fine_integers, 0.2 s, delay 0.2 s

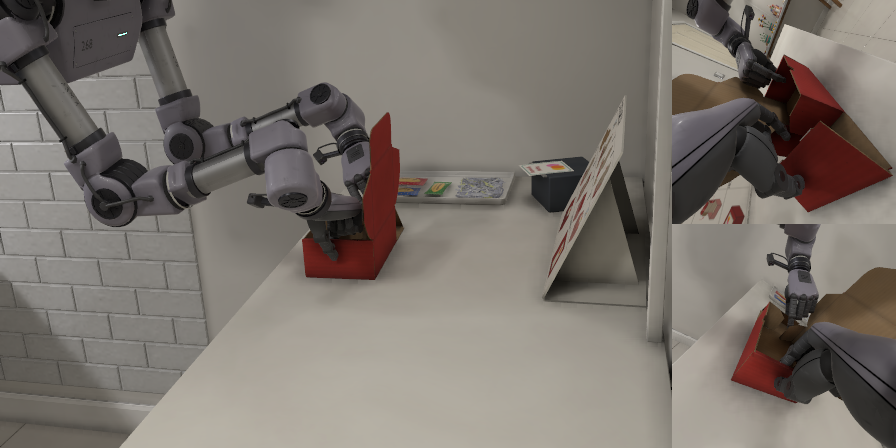R 509 -90 52, 5 20 -98, 19 96 21, 0, tips 14 39 123, 21 54 126, 5 44 63, -12 43 55, -28 40 51. L 535 107 48, 48 -10 -87, -10 98 -17, 36, tips 16 -8 123, 23 -75 126, 5 -44 73, -11 -40 65, -27 -38 59. Base. Camera 931 -1390 588, -29 90 -34, 96 28 -8
50920,-9025,5177,2994,30848,3229,0,1446,3935,12302,2097,5351,12558,500,4448,6261,-1179,4293,5540,-2772,4002,5059,53466,10689,4817,-1883,26393,-1883,3647,1593,-782,12307,2298,-7478,12574,500,-4379,7333,-1129,-3982,6544,-2708,-3773,5891,0,0,0

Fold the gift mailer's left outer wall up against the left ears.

50781,-8964,4554,2976,30879,3209,0,1746,5650,11621,1892,3191,11444,500,4450,6252,-1168,4298,5532,-2738,3964,5136,53552,10044,4706,-1946,26352,-2200,2133,1587,-1859,12382,2299,-6686,12466,500,-4381,7117,-1129,-4035,6403,-2706,-3767,5756,0,-2,0
